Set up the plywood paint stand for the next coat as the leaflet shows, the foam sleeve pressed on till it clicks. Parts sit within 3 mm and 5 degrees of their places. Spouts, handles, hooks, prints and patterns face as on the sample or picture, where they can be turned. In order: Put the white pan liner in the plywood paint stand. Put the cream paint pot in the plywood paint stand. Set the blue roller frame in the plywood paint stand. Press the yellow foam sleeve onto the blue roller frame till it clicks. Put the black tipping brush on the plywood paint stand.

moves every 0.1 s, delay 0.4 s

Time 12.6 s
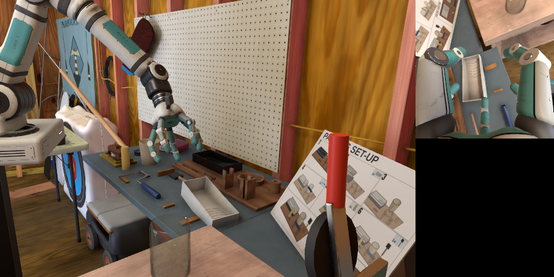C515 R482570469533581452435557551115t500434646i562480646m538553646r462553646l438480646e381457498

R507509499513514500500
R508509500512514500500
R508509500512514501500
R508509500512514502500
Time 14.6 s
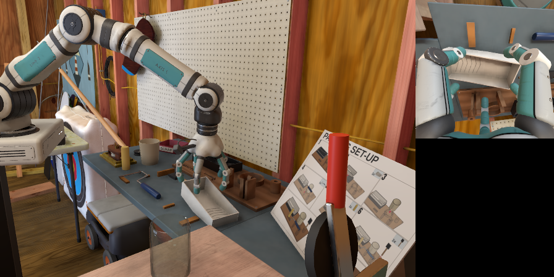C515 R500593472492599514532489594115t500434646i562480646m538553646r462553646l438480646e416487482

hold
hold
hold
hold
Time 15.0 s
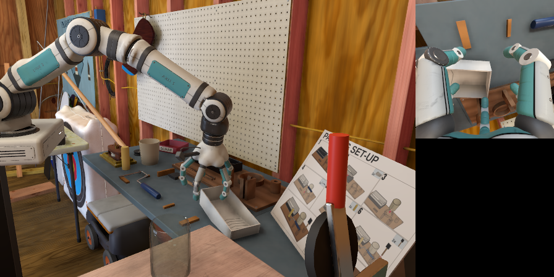C515 R501597472489598519542487590115t500434646i562480646m538553646r462553646l438480646e418491481

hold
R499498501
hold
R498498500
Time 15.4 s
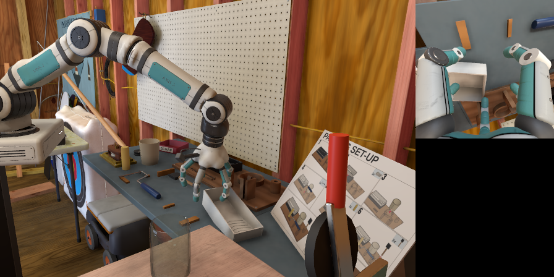C515 R501598472489598519542487590115t500434646i562480646m538553646r462553646l438480646e418491481

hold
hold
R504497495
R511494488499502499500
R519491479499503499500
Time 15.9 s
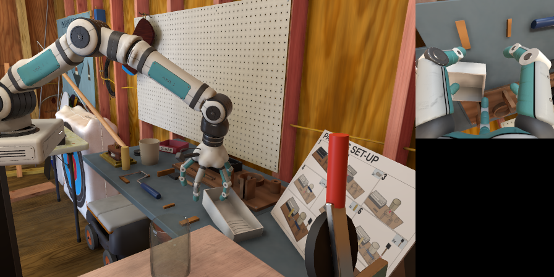C515 R501597472489598519542487590115t500434646i562480646m538553646r462553646l438480646e418491481

R525492472498504499500
R529499469498505499500
R527508471498505499500
R517522482498503499500
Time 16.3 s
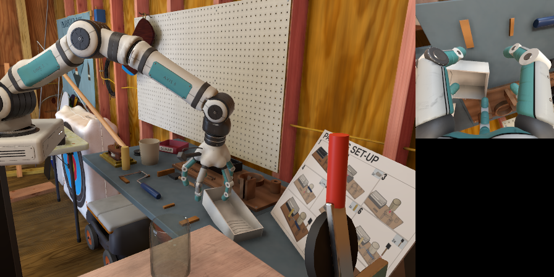C515 R504596468491598519543487589115t500434646i562480646m538553646r462553646l438480646e420495479

R506530493t500502500i498501500m499498500r501498500l502501500
R501525500t500504500i495502500m497496500r503496500l505502500
R499515502t500508500i489504500m493490500r507490500l511504500
R499507502t500500501i498500500m499498500r501498500l502500500
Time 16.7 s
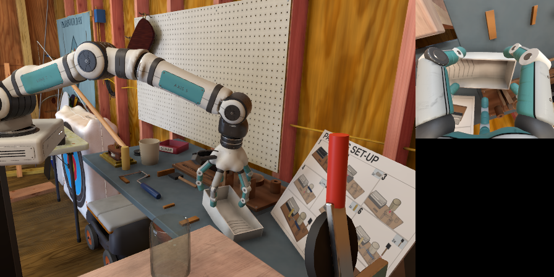C515 R516597456492598517549489586115t500434646i562480646m538553646r462553646l438480646e426513473

Rt500499500i502499500m501501500r499501500l498499500
Rm503504500r497504500
Ri497501500m498498500r502498500l503501500
Rt500503500i492503500m495494500r505494500l508503500
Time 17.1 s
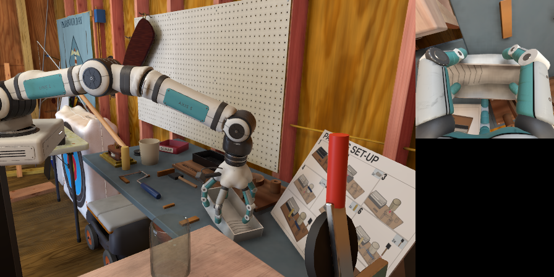C515 R517607455493598516549490586103t500440646i556482646m534548646r466548646l444482646e427517473

Rt500507500i489504500m493491500r507491500l511504500
Rt500510500i489504500m493490500r507490500l511504500
Rt500511500i501500500m494491500r499500500l511503500
Rt500502500i496502500m499498500r503496500l503501500
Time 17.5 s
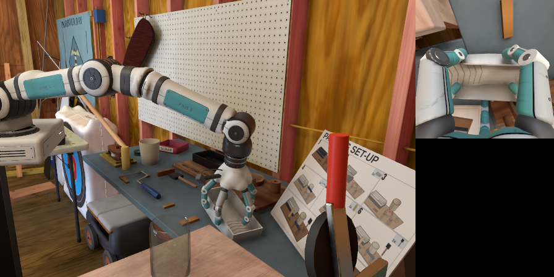C515 R517608455493598516549490586106t500437647i557481646m535549646r465549646l443481646e427517473

Rt500506499i488504498m496494498r509488498l508502498
Rt500510498i480506496m492488496r515479495l513504496
Rt500513498i480507496m491487496r516478495l515505496
hold
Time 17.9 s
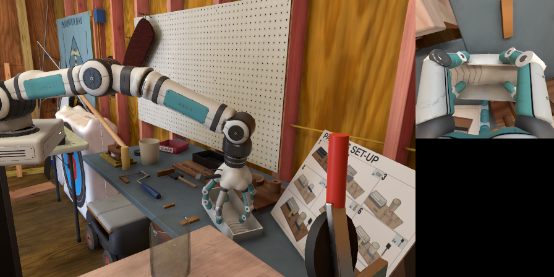C515 R517608455493598516549490586091t500444647i553483647m528538647r466547647l455485647e427517473

Ri483508496m497496499r515480496l504502499
Rm499499500
Ri483508496
R499497500i483508496r515480495
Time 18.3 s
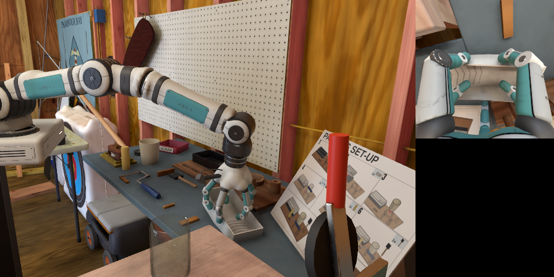C515 R517608455493598516549490586081t500446646i549483646m520528643r466546647l468489643e427517473

R499488500
R498476502
R497463510499500498500
R497457520499499497500
R496462534499498495500i484508496r516480495
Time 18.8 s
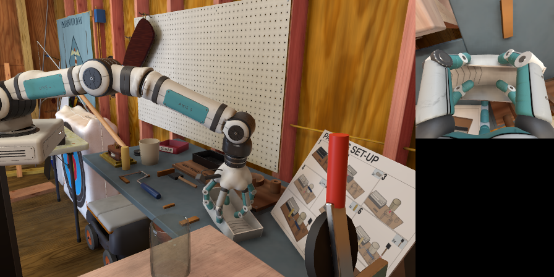C515 R517607455493598516549490586080t500446646i549484646m519526643r466547647l470491643e427516473

R495473546498497494500
R495480553497497493500
R495483554497497493500
R494485554497497494500i484509497
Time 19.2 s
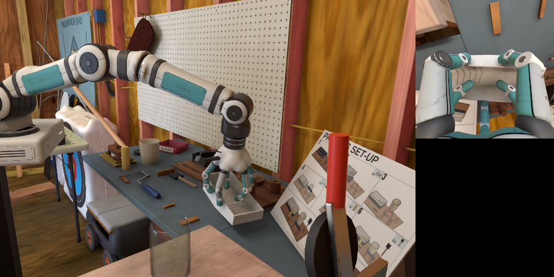C515 R517592461496599515548489587080t500447646i549485646m519526643r465547647l470491643e423500478

R494485553498497494500
R495486553498497495500
R495486554497497496500
R495488554497497497500
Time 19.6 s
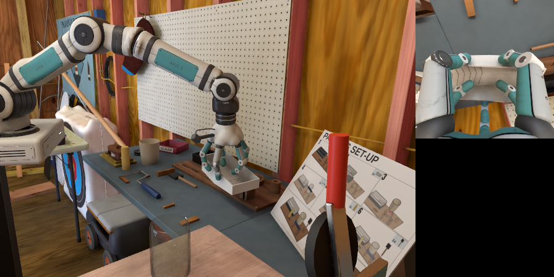C515 R515584484506599510543488590080t500447646i549485646m519526643r465547647l470491643e415485490

R495488554498497498500
R495489554498497500500
R496490554497497501500t499509498i485509496r518480495
R496491554497497502500
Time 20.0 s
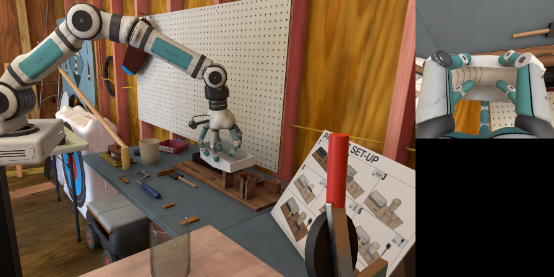C515 R514578507513599506538489592080t500447646i549486646m519526643r465548647l470491643e410478501

R496491553497497503500
R495492553497497503500
R495494554497497504500
R496500553498496504500
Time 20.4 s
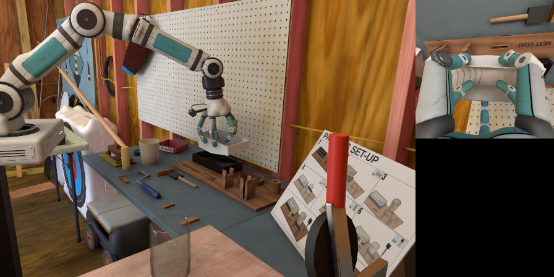C515 R512574531512599502534494594080t500448646i549486646m519526643r465548647l470491643e409479512

R497509549498497504500
R497527533499498503500
R498542516t499508499i485510496
R499540504
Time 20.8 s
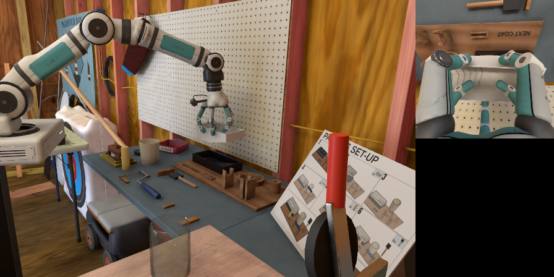C515 R510571555507600498530500596080t500448646i549486646m519526643r466549647l470491643e413487524

R499530500500500500500
R499517499
R499508499
hold
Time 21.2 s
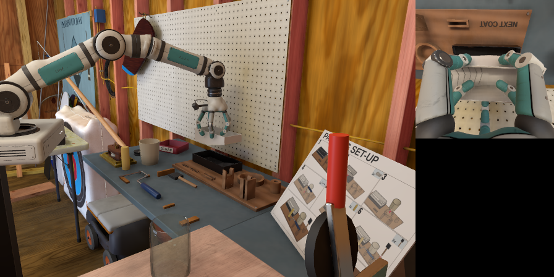C515 R509585568503600496527503596080t500448646i549487646m519526643r466549647l470491643e417498530

R499499498
hold
hold
Rt499508499i485511496
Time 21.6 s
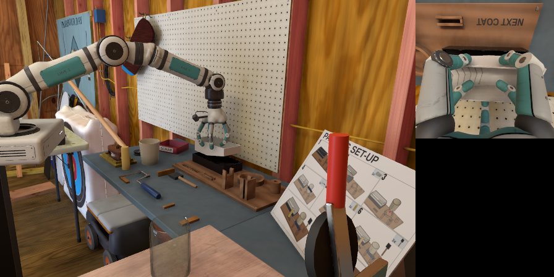C515 R509592568503600496527503596080t500448646i549487646m519526643r466549647l470491643e418500531

hold
R499499498
hold
R499498498
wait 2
Rt499508499r518480495
R499500497500499500500
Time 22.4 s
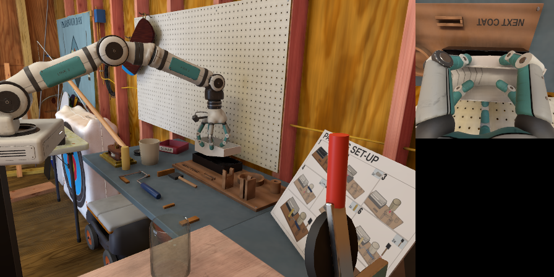C515 R509592568503600496527503596080t500448646i550488646m519526643r466549646l470491643e418500530

R499503495500498500500
R499505495t499507499
R499506497t499507499
R499508498t499507499
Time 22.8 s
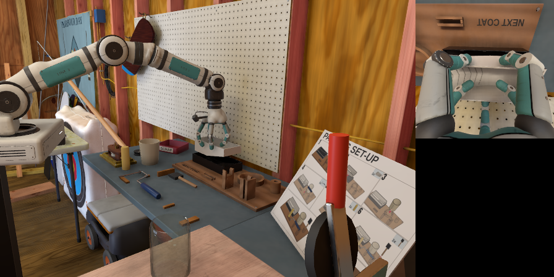C515 R509592567503600496526503596079t500449646i550488646m519526643r466550646l470491643e418499530

R499511499t499507499
R499513499501500499500t499507499
R499514499t499507499r518479495
R499512498t499507499
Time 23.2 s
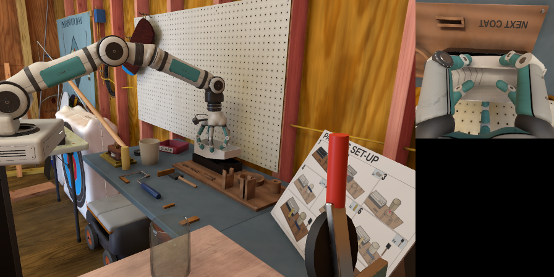C515 R509595566503600496525503597079t500449646i550488646m519526643r466550646l470491643e418500530

R499510499t499507499
R499505499t499507499
R499501499t499507499
Rt499507499
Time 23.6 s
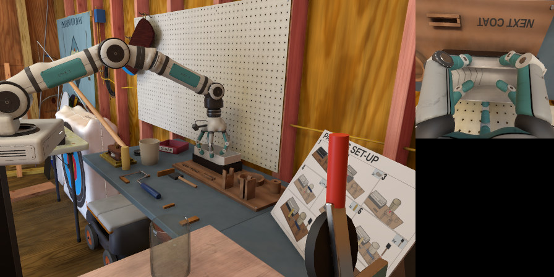C515 R509602566504600496525502597079t500449646i550488646m519526643r466550646l470491643e419502530

Rt499507499
Rt499507499
Rt499503500i492505499r509489499
Rt500500499i499500500r500500501
Rt500499500i501500500r500501500
Ri501500500m501501500l499500500
Rt500499500i501500500m501502500r500500499l498499500
Rt500499500i501500500
Rt500495500i505499500m504505501r498503500l494498501
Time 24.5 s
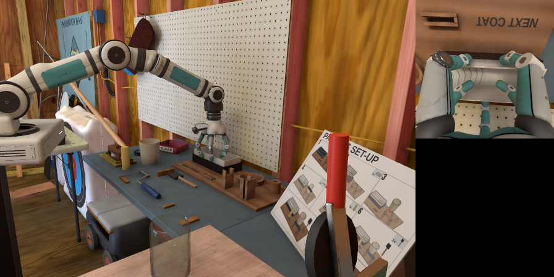C515 R509603567504600496525502597081t500448646i550487646m519526643r465551647l470491643e420503530

Rt500492500i509495500m509513503r494506500l485495503
Rt500489500i511494500m514519503r492508500l477492503
Rt500491500i508494500m515520503l476492503
Rt500495500i503497500m511514501r497503500
Rt500499500m506508500r499500500l490497500
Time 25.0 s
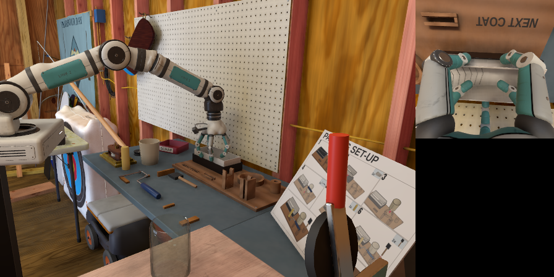C515 R509603567504600496525502597091t500443646i555486647m522531644r463555646l464489644e420503530

Rr501498500
Rm501502500l498499500
Rr502497500
Rr502497500
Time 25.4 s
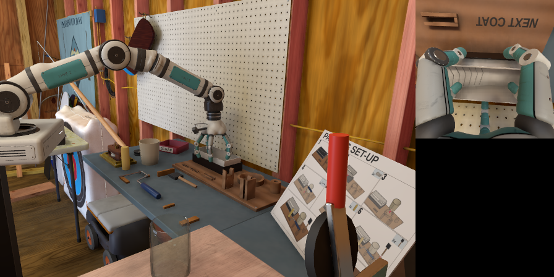C515 R509603567504600496525502597118t500435646i562480647m537550647r457560646l441481647e420503530

hold
Rr502497500
hold
R499493499r502497500
R499483499500499500500
R494475500502495500500t500495500i504498500m503504500r499501500l496499500
R485474503506489500500t500494500i505498500m503505500r498503500l495498500
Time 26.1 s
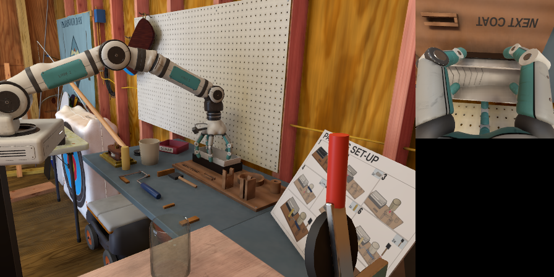C515 R509603567504600496525502597115t500436646i562480647m538552647r460556646l439480647e420503530

R480477505509485500500m503504500
R478482506509484499500l497499500
R478486506509483498500
R478488507509483498500
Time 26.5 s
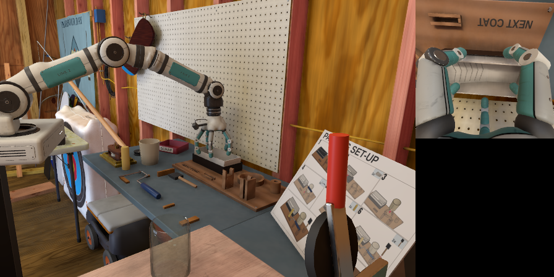C515 R508596567504600499520500598117t500434646i563480647m539554647r461554646l437480647e416495529

R478488506509483498500
R478488506509483497500
R477488506509483497500
R476489507508483497500
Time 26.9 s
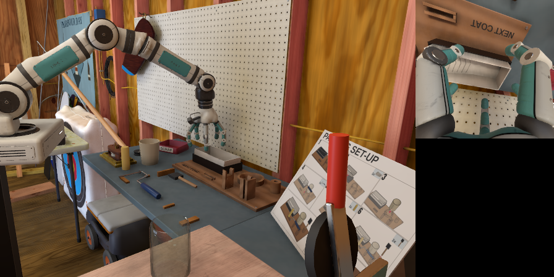C515 R498589571505599513495487599123t500430646i566478647m541556647r459557646l434478647e409483525

R476489507506482497500
R476489508505481497500
R475490508503481498500
R475491508502481499500
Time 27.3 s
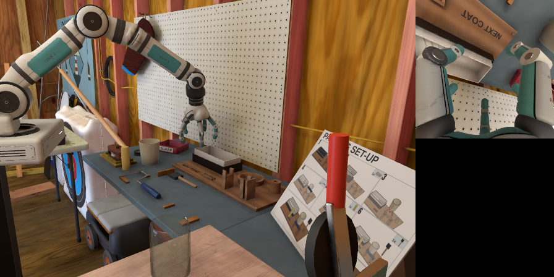C515 R489584574504596527469475592124t500430646i566478647m541556647r459557646l434478647e402475522

R475492508500481499500
R476493508499481500500
R476494508498481501500
R477494508497481502500
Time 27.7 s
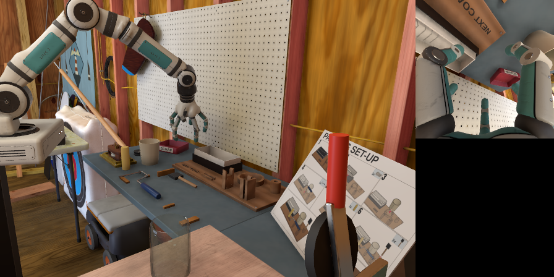C515 R478580578499594533444472578124t500430646i566478647m541556647r459557646l434478647e397470521

R477495508496481503500
R478496508495482505500
R478496508495482505500
R478497508496482505500
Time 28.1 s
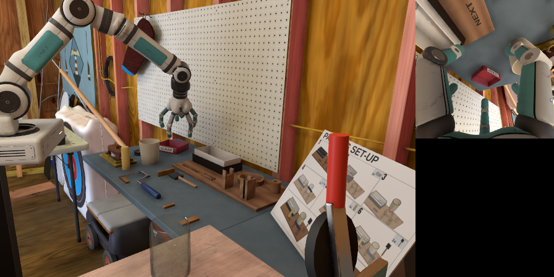C515 R468578582489595530424473559124t500430646i566478647m541556647r459557646l434478647e394469523

R478497508497482506500
R479497508497482507500
R481500506498484506500
R486503505499489505500
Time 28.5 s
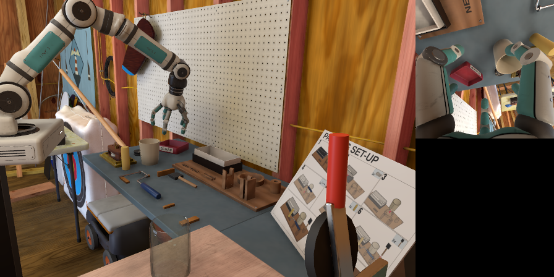C515 R458576586477596518412471538124t500430646i566478647m541556647r459557646l434478647e394471528

R491504502499494503500
R497504500
R499502499
hold
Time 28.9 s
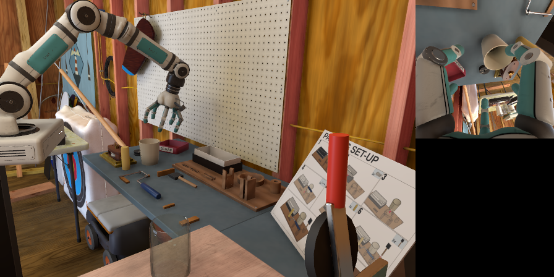C515 R449576589465593507408464517124t500430646i566478647m541556647r459557646l434478647e395474533

hold
R497499498499502496500
R495498498498504492500
R493495498497506487500
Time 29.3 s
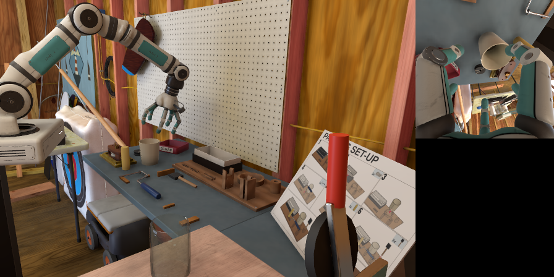C515 R448578590463593505408463514124t500430646i566478647m541556647r459557646l434478647e396475534

R492495497496507484500
R492495497496508483500
R492496497497509483500
R492496497498509483500
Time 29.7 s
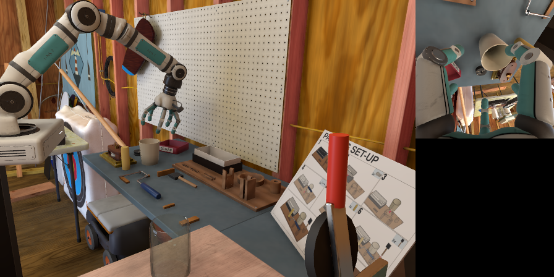C515 R447578590471596505406471519124t500430646i566478647m541556647r459557646l434478647e390470532

R492496497498509483500
R492496497498509483500
R491497498499509483500
R491498497500510483500
